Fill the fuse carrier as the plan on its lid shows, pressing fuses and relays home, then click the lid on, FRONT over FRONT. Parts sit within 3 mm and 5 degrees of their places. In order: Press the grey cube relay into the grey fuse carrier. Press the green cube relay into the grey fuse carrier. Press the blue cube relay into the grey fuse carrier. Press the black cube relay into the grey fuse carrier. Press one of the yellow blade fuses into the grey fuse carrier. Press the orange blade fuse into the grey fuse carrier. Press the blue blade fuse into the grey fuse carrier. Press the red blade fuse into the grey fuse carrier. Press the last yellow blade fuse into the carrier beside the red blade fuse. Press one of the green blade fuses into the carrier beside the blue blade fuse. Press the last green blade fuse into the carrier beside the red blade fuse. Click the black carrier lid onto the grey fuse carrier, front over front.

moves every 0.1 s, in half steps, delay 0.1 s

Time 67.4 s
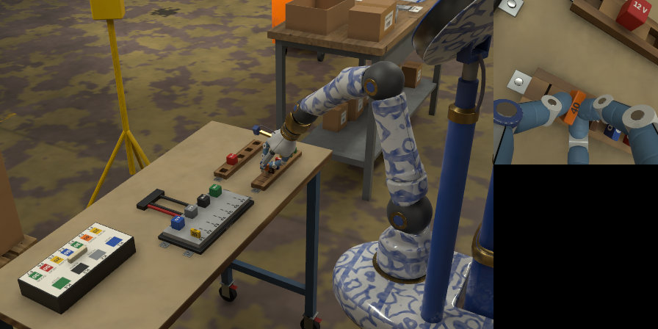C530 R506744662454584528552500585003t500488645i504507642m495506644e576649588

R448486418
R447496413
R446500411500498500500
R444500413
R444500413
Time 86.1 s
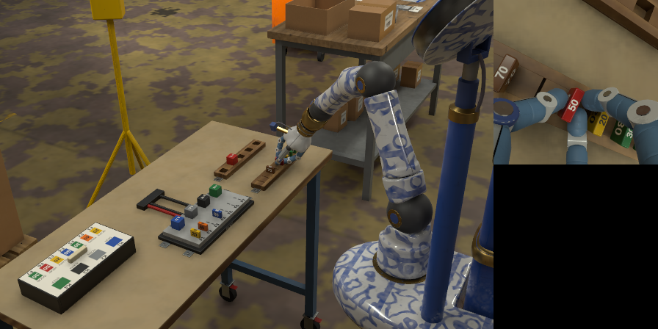C530 R519754684453583529552500585011t500483647i513507646m493506647e574655604

R500496500t500536472i462477459m536477457
R500480500t500530479i470481469m531480467
R496462495t500528482i471481472m529480470
R486454478
R473458458
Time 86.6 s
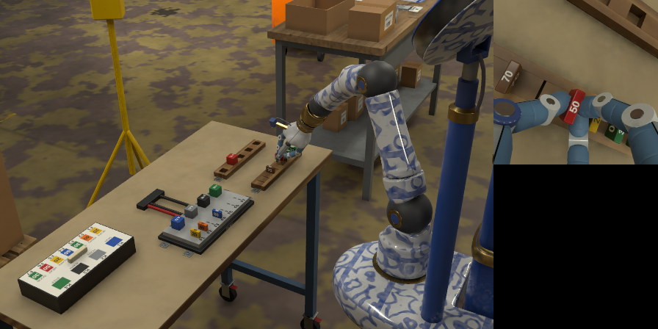C530 R519749683453583529552500585003t500487645i505505643m496506644e575654602

R458470435
R447484417
R440494405501498498500
R440498405
R440500405
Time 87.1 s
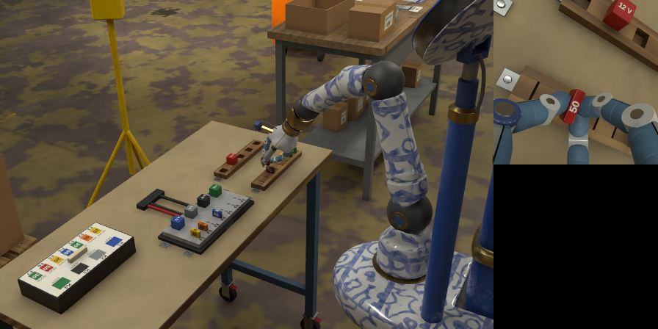C530 R507743666453583529552499585003t500487645i505505643m496505644e576649589

R440500405
R440498405500498500500
R442500406
R442500409
R447500417
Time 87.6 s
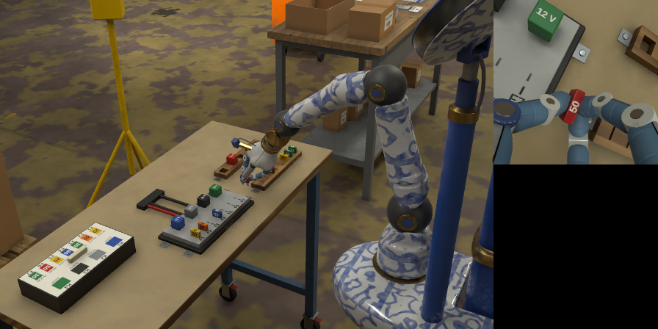C530 R492743641453583529551498586003t500487645i505505643m496505644e575648580

R457502430500500500500
R465506445
R479514468
R492518484
R499512494
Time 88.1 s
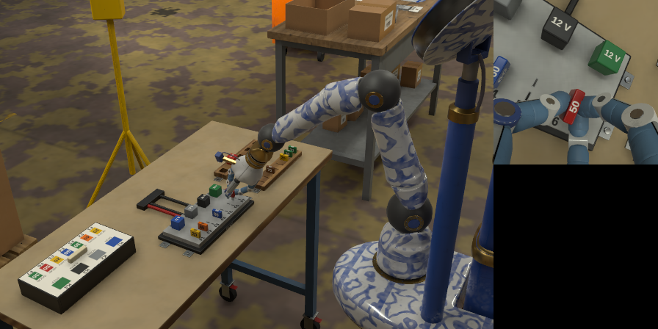C530 R481745624454583530551498586003t500487645i505505643m496505644e571648574

hold
R500500500
hold
hold
R502502501497500500500
R503504502496502502500
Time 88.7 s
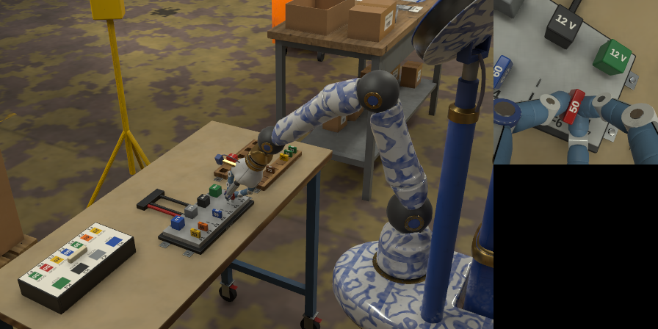C530 R481746623453583529551498586003t500487645i505505643m496505644e570649574

R503506502
R501508498
R500510500
R500510500
R500512500
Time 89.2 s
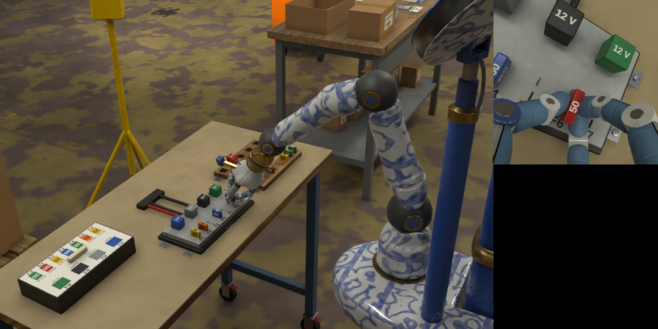C530 R481749624453584529552500586003t500487645i505505643m496505644e569649575

R500512500
Rt500529480i470480469m531479467
R500506500t500533476i466478463m534477461
Rt500536472i464477456m536476454
Rt500537470i463476453m537475451
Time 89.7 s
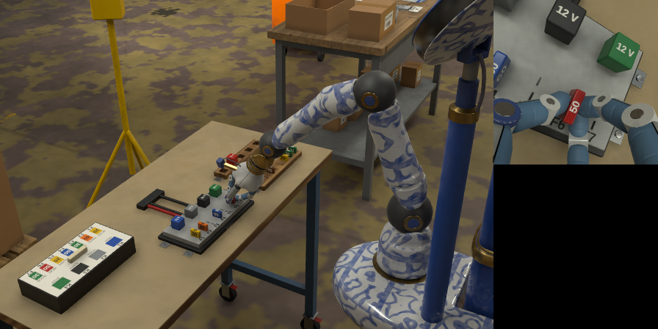C530 R481750624453583529552500585003t500487645i505505643m496505644e568649575

R500508500
R500516500
R500524500
R500528500
R500534500
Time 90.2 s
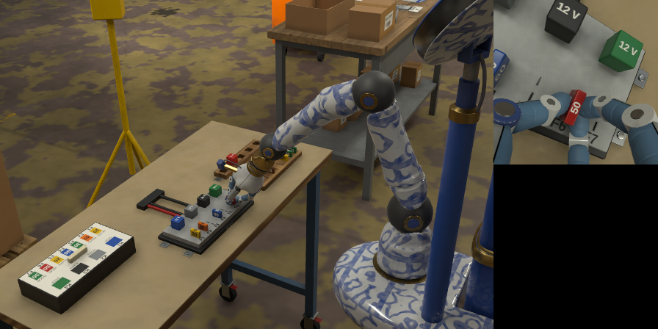C530 R481751624452583529552500585002t500488644i505506643m496506644e567649575

R500528500i463476454
hold
R500510500
R502496501
R502494501
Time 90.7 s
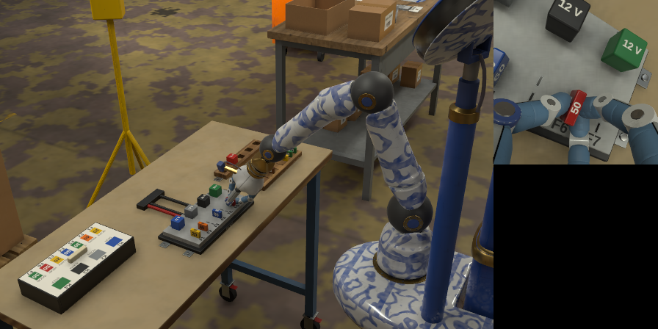C530 R481752624452583529552500585002t500488644i505506643m496506644e567650575

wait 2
R502498501t500520488i477485481m524484480
R502500501t500501500i499500500m501500500
Rt500499500i501500500m499500500
R500500500t500499500i501501500m499501500
Rt500499499i501501499m499501499
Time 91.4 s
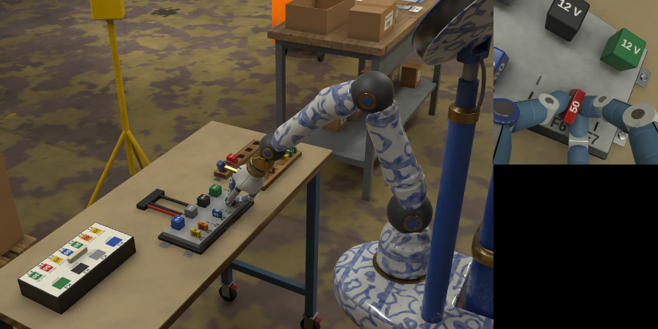C530 R481752624453583529552500585005t500486645i506506644m495506645e567650575

R500498500t500499499i501501499m498501499
R500484500t500498499i501501499
R502468501
R509456514
R519454531i504501501m496502501
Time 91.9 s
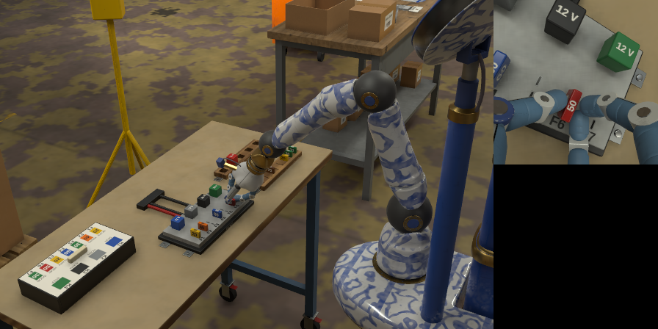C530 R481749624453583529552500585011t500482644i508508643m492508644e569649575

R535466557t500500501i506501502m493502502
R547480578t500499502i507501503m492502502
R554490589t500498502i506501502m494501502
R556496590m496501501
R556500593i502501501
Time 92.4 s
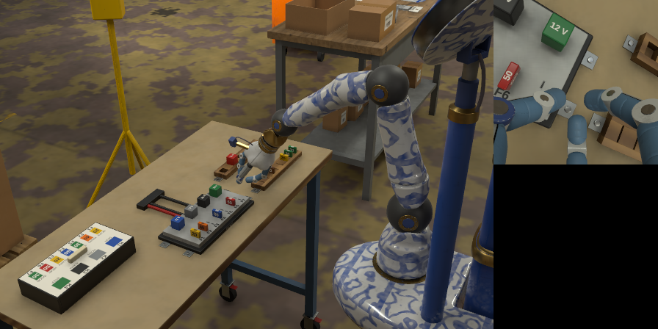C530 R489741637453583528552500586019t500481646i514509645m486510646e576647579

R556502593
R558502591
R556500590
R556500590502498501500
R556500590
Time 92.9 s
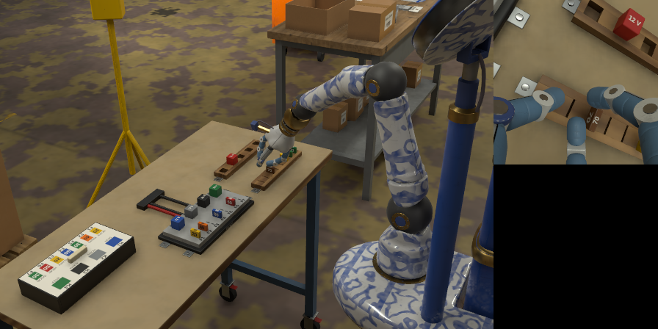C530 R506741664453583528552500586024t500480646i517510647m483511646e576649588

R554502589
R551506584
R544512572
R536518556
R521522532
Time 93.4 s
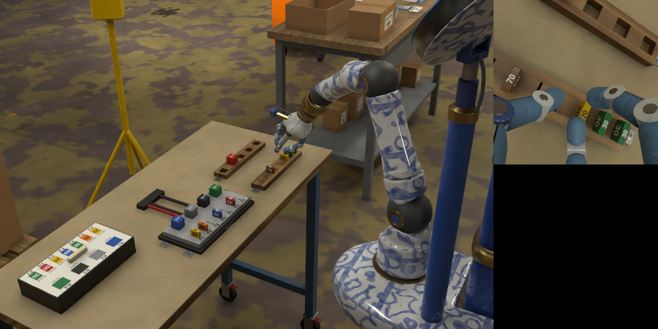C530 R520742686452583528551500586024t500480646i517510647m483511646e575653600

R509524514
R504516505
hold
hold
hold
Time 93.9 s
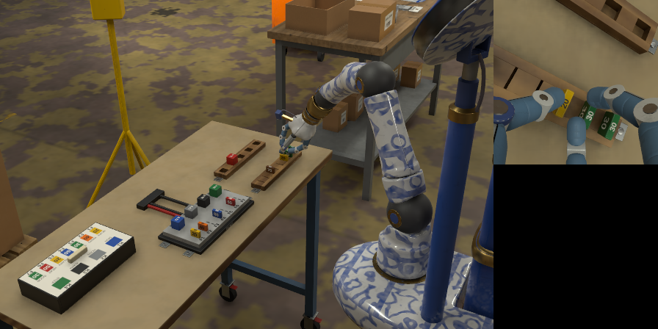C530 R523747691452583528551500586024t500480646i517510647m483511646e574655605

R500512497
R500524497500502500500
R498526499
R500522500t500502500i498498500m502498500
R502516501t500504500i496497500m503497500
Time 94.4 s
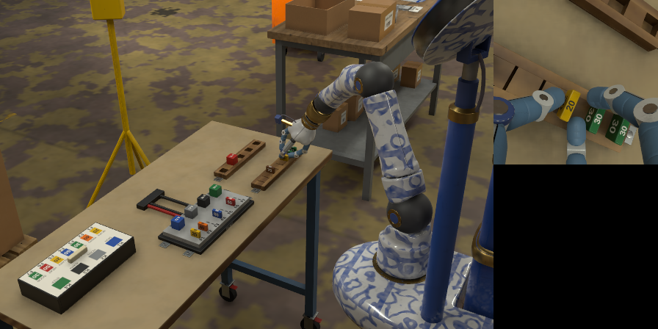C530 R523751690452583529551500586024t500480646i517510647m483511646e574656606

R500508500t500504500i496497500m504497500
R498504499t500504500i495497500m504498500
R498504499t500504500i495497500m504498500
R500504500t500499500i499500500m504498500
R500504500t500499500m503497500
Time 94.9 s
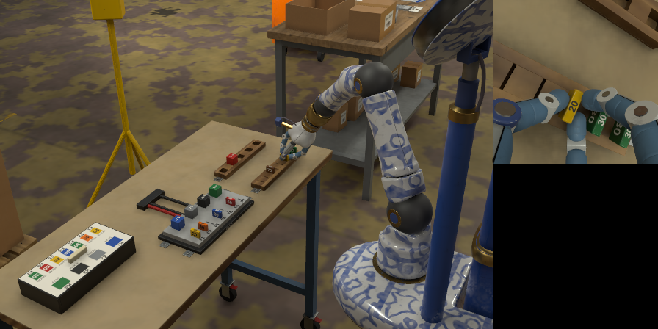C530 R523753690452583529552500586013t500485647i512507647m488508646e574656607

R500504500m503497500
R498504499t500501499i498498499m499499500
Rt500518491i478487486m517489487
R500502500t500533478i463478465m533480467
Rt500536473i462477459m536477459
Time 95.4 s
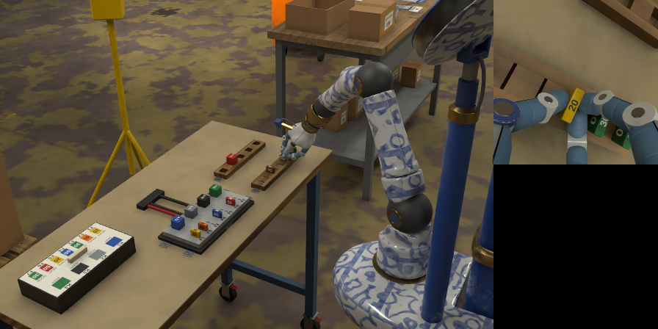C530 R523754690452583529551500586004t500485646i506505644m494505644e574656608

R500496500t500530479i469480468m531480469
R500480500t500528481i471480470m529480471
R500464497
R491450486
R481444472
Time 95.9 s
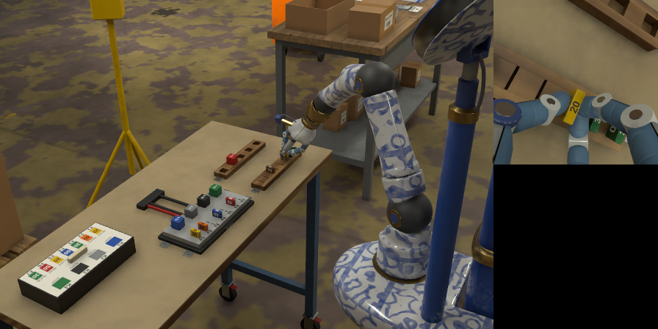C530 R523749690452583529552500586003t500487645i505506644m495506644e574655606

R465456445
R455472426
R446488414
R444496410501500498500
R444500410
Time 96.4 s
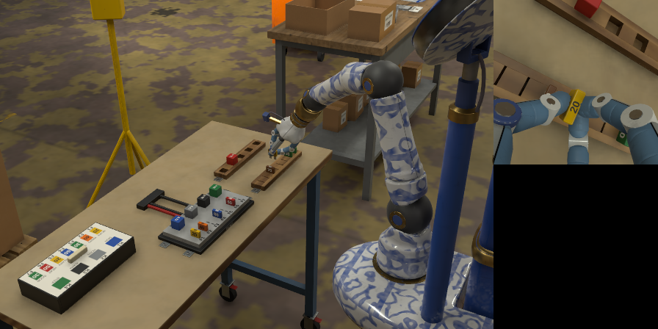C530 R512741672452583529552500586003t500487645i505506644m495506644e576650593

R444498410
R444500410
R444500410500498500500
R445500409
R445498409
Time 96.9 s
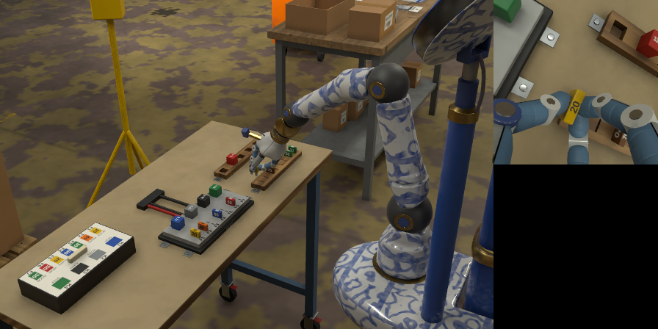C530 R497741649453583530551499586003t500487645i505506644m495506644e577648582

R442498409
R444500410
R446502414
R451506420
R459512434
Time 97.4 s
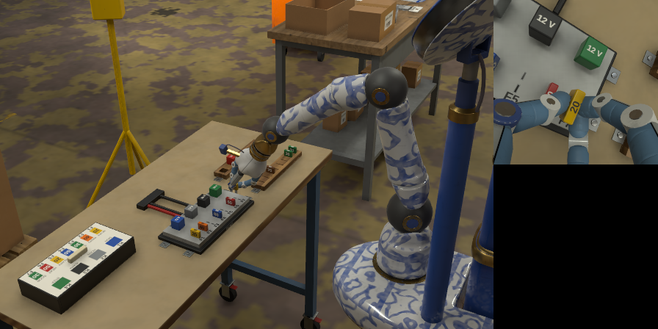C530 R483741627453583530551498586003t500487645i505506644m495506644e575647575

R470520449
R484524471
R494524488
R500514497
hold
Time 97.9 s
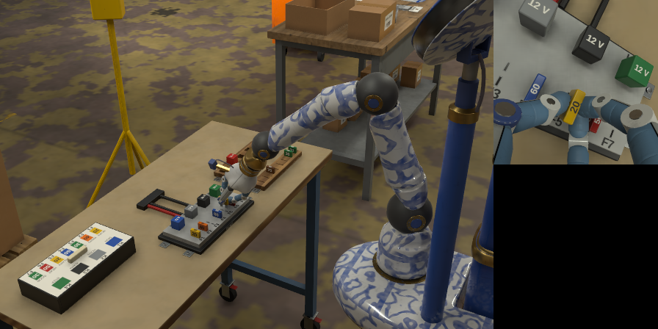C530 R476746616453583530551498586003t500487645i505506644m495506644e569649571

R500500500
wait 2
R500504500
R502510501
R502512501
R500512500
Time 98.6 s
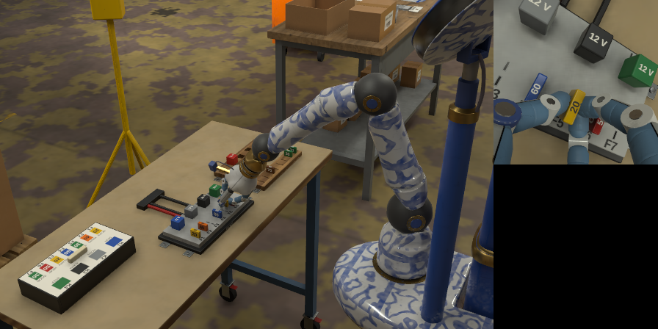C530 R476748616453583530551499586003t500487645i505506644m495506644e568649571

R500512500
R500512500
R500510500t500529479i469479467m531479467
R500508500498500499500t500533476i466477461m534477462
Rt500536471i463476454m536476455
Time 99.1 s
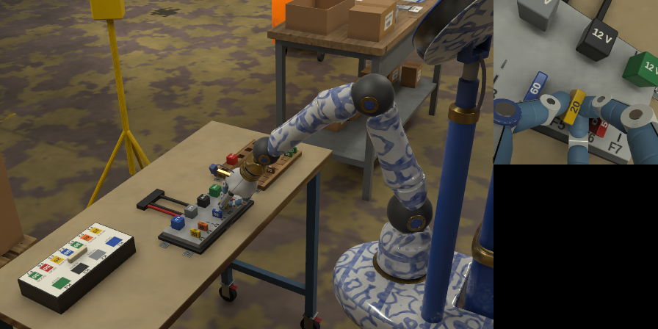C530 R476750616452583530551499586003t500487645i505506644m495506644e566650571

Rt500537470i462475451m537475452
R500508500
R500516500
R500526500
R500530500
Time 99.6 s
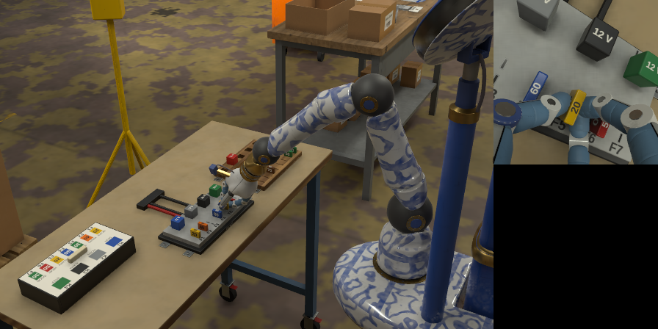C530 R476750616452583529551499586002t500488644i505506644m496506643e566650572

R502534501
R500534500
R502524501m536475453
R502510501
R502498501
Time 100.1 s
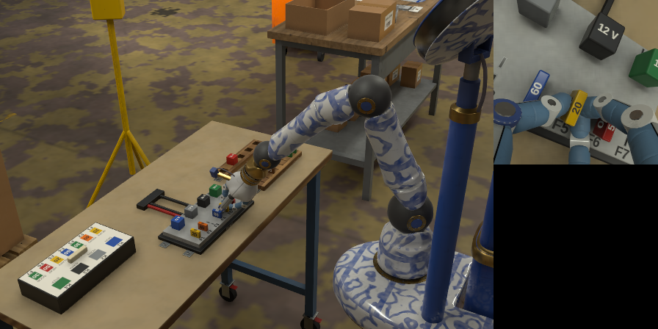C530 R476752616451582529552500586003t500488644i505507644m496507643e564650572

R502494501
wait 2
R502498501t500529480i468479466m531479467
R502500501t500511494i487491491m513491491
Rt500499500i500500501m500500501
R500500500t500499500i501501500m499501500
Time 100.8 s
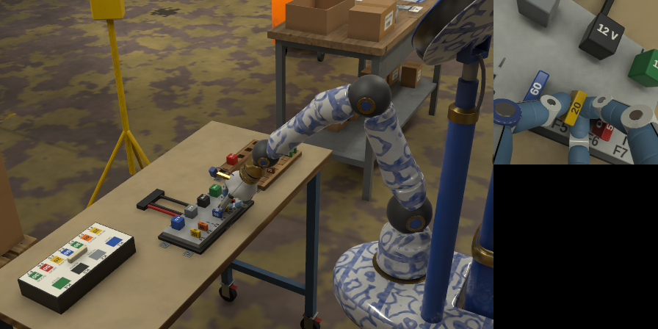C530 R476752616453583529551499586003t500487644i505506644m495506643e565650572

R500500500t500499499i501501499
R500496500t500499499i501501499m499501499
R500482500t500498499i502501499m498501499
R502466504t500498500
R512456518
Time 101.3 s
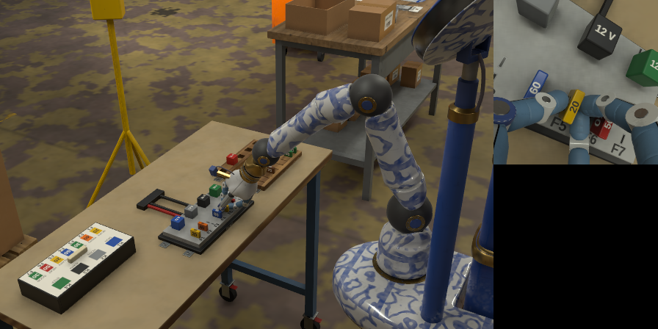C530 R476750616453583529551499586010t500484644i508508644m493508644e566650572

R523454536i504502501m496502501
R537466561t500499501i506501501m493501502
R549482582t500498502i507501502m493501503
R556492593m494500502
R558496594i504500501
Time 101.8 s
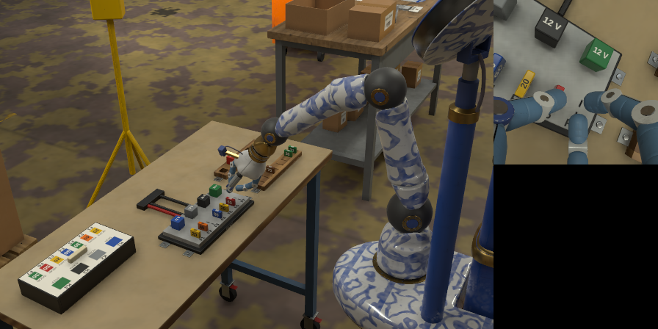C530 R483741626453583529551499586017t500482645i512510645m488510645e575647576

R560500595i502500501m498500501
R559502597t500499500
R557500595502500501500
R558500594m499500500
R558500594
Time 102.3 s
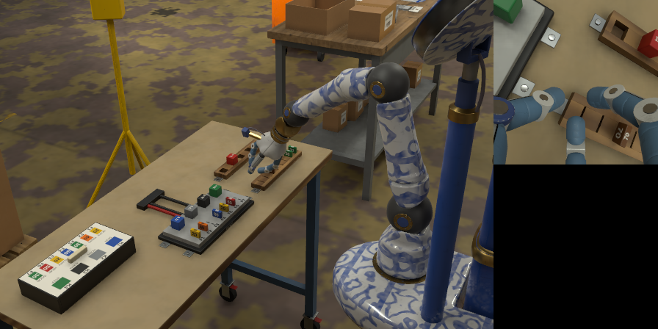C530 R500741653452583529551500586024t500480646i517510647m483510647e577648584

R560502595
R558500594500500500500
R558500594
R556502593
R554504589
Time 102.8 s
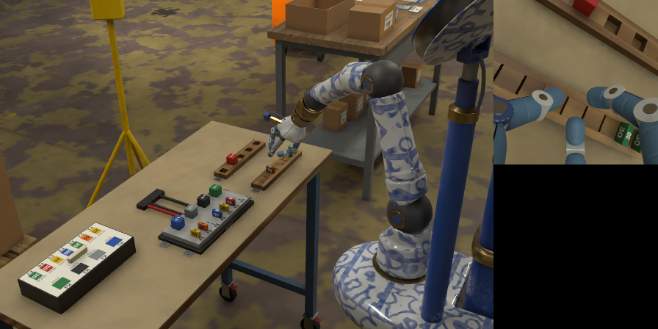C530 R515741678452583528551500586024t500480646i517510647m482510647e576651595

R547510576
R538518560
R523526536
R510526517
R502516504
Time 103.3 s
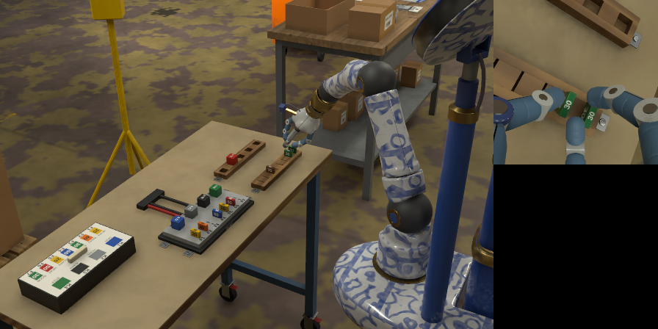C530 R527745696452583528551500586024t500480646i517510647m482510647e575656608

R502506501
hold
hold
R500512500
R500524500
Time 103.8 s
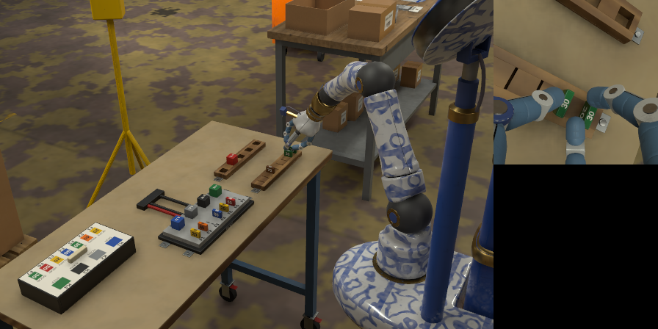C530 R527747697452583529551500586024t500480646i517510647m482510647e575657609

R500528500
R500524497t500502500i497498500m503499500
R500518497t500504500i496497500m505498500
R500510500t500504500i495497500
Rt500504501i495497500m503497501
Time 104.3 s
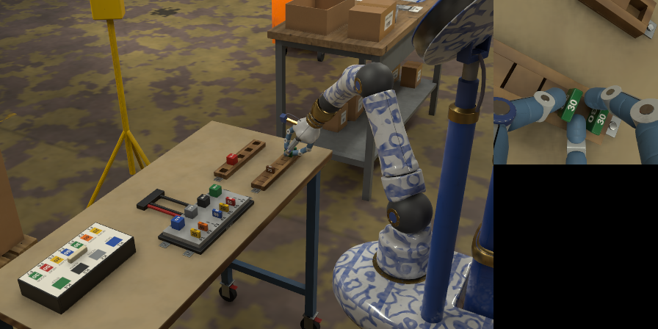C530 R527753697452583529551500586017t500482646i515508647m487508646e575658611

R499504502t500504500i495497500m502497501
R500504500t500499500i495497500m503497501
R500506500t500499499i500500499m503497500
Rm503497500
R497504500m503497500
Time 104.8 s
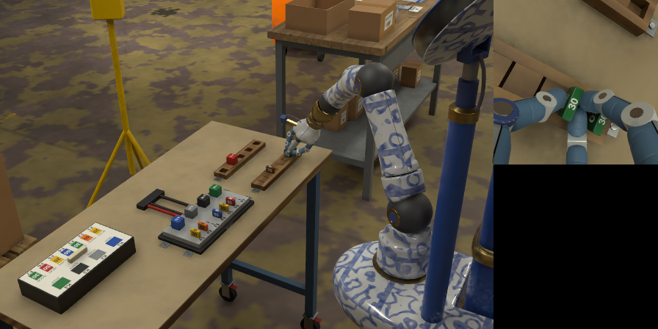C530 R527754697452583529551500586010t500482647i510506647m493506646e575658612

R497504500t500502499i499499499m499499500
Rt500518491i479487486m517488486
Rt500532479i463478466m532479466
R500496500t500536473i461477457m536477456
R500480500t500534475i463479460m535478458
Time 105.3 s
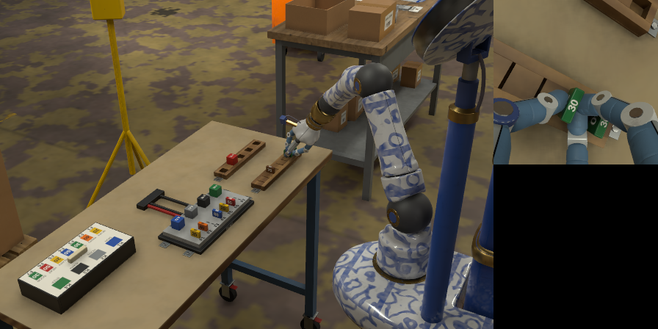C530 R527754697452583529551500586003t500485646i507504644m496504644e575659612

R500462497t500529481i468481469m531480468
R491448486t500528482i469481470m530480469
R481444469
R465454445
R453470424
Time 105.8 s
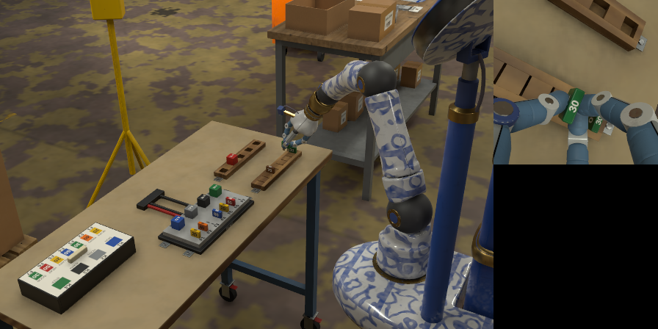C530 R525744694452583529551500586002t500485645i506504644m497504644e575655606

R446486411
R445496409
R444500407500500500500
R444500407
R444500407
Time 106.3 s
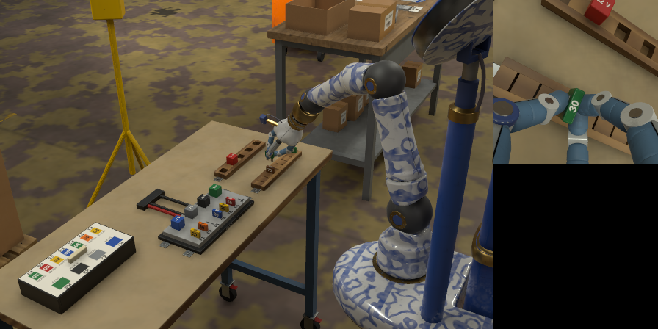C530 R511740671452583529552499586002t500485645i506504644m497504644e577649591

R444500407
R442500409
R442500409
R444500407
R444498407
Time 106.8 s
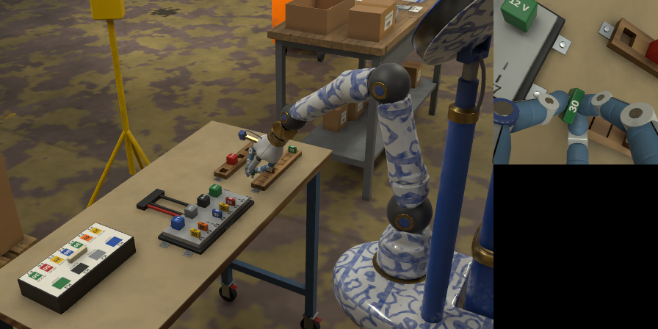C530 R494741644452583530551499586002t500485645i506504644m497504644e578647581

R444498407
R444500407500500500500
R444500407
R444500407
R447502410
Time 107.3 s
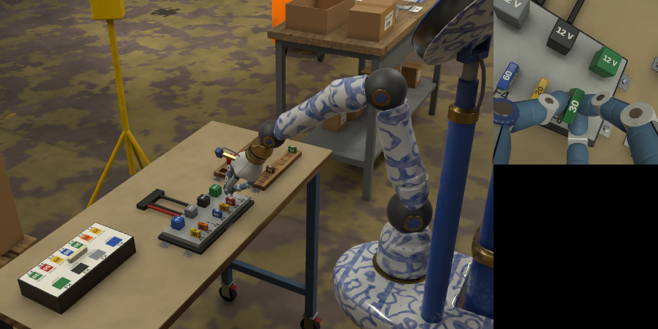C530 R479741620452583530551499586002t500485645i506504644m497504644e574647574

R449504416
R459514431
R467520449
R482524470
R494524488
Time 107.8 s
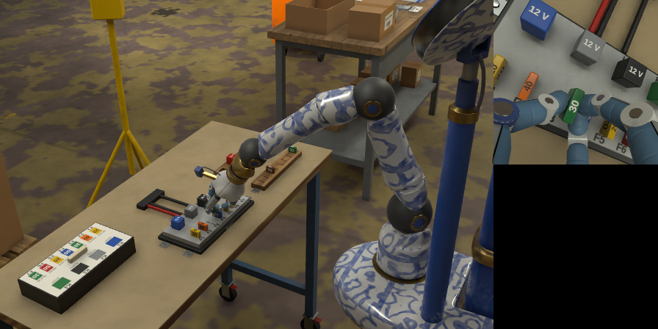C530 R468744602453583530552498586002t500485645i506504644m497504644e566650567

R501516498
hold
hold
hold
R500502503498502499500
R500506503
